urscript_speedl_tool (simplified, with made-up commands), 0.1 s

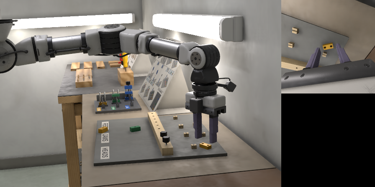R 165 360 1078, 0 100 0, 60 0 -80, 46. Base. Camera 404, -1 21 98, 100 5 0

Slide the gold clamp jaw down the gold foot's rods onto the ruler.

speedl(in_tool([-0.001, 0.001, 0.061, 0.00, 0.00, 0.00]), a=5)
rq_move(148)
set_base([0.000, 0.000, 0.00])
